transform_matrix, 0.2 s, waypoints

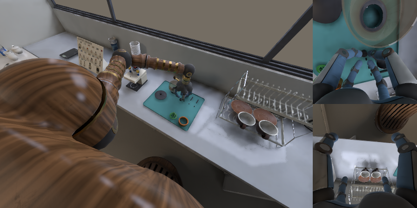R 365 -470 1302, 0 0 -100, 61 79 0, 195, tips 0 -110 179, 109 0 179, 0 109 179, -109 0 179. L 697 192 938, 7 -2 -100, 87 49 5, 30, tips 0 25 179, 24 0 179, 0 -25 179, -24 0 179. Base. Camera 94 40 1652, 47 33 -82, 57 -82 0
right matrix: -0.794 0.608 -0.002 0.365 0.608 0.794 0.001 -0.470 0.002 0.000 -1.000 1.302; gripper: 0.195; thumb: 0.000 -0.110 0.179; index: 0.109 0.000 0.179; middle: 0.000 0.109 0.179; ring: -0.109 0.000 0.179
left matrix: -0.487 0.871 0.066 0.697 0.872 0.489 -0.016 0.192 -0.046 0.050 -0.998 0.938; gripper: 0.030; thumb: 0.000 0.025 0.179; index: 0.024 0.000 0.179; middle: 0.000 -0.025 0.179; ring: -0.024 0.000 0.179
base: 0.000 0.000 0.000

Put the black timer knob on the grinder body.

right matrix: -0.794 0.608 -0.002 0.365 0.608 0.794 0.000 -0.470 0.002 -0.002 -1.000 1.302
left matrix: -0.486 0.871 0.068 0.697 0.873 0.488 -0.016 0.191 -0.047 0.052 -0.998 0.918; thumb: 0.000 0.026 0.179; middle: 0.000 -0.024 0.179
